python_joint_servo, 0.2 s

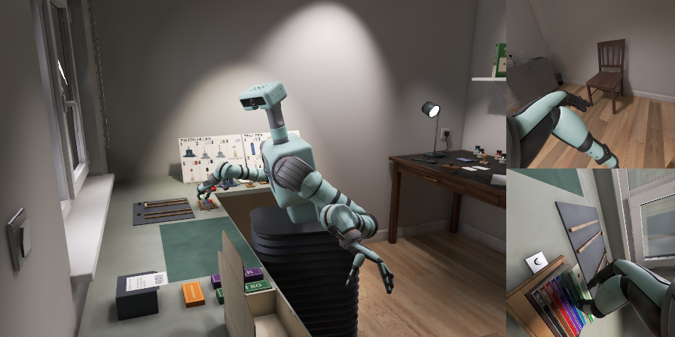R joints -3 52 6 135 47 -91 36, 415 -403 39, 13 -45 -88, 98 21 3, 10, tips 13 23 104, 13 54 106, 5 38 53. L joints -40 7 76 138 55 -118 147, -48 628 116, 23 52 -82, 91 -42 -2, 81, tips 13 10 103, 18 -89 104, 3 -90 105. Torso joints 170. Base. Camera 316 1463 649, -9 -97 -24, -100 9 -2
right.servo_j([-0.047, 0.903, 0.112, 2.362, 0.815, -1.591, 0.635])
right.gripper.move(0.010)
right.move_thumb(0.013, 0.023, 0.104)
right.move_index(0.013, 0.054, 0.106)
right.move_middle(0.005, 0.038, 0.053)
left.servo_j([-0.704, 0.121, 1.334, 2.409, 0.953, -2.055, 2.568])
left.gripper.move(0.081)
left.move_thumb(0.013, 0.010, 0.103)
left.move_index(0.018, -0.089, 0.104)
left.move_middle(0.003, -0.090, 0.105)
torso.move(0.170)
base.move(0.000, 0.000, 0.000)

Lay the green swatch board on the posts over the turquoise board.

right.servo_j([-0.047, 0.898, 0.106, 2.355, 0.804, -1.580, 0.629])
right.gripper.move(0.000)
right.move_thumb(0.014, 0.034, 0.101)
right.move_index(0.015, 0.042, 0.102)
left.move_middle(0.003, -0.089, 0.105)
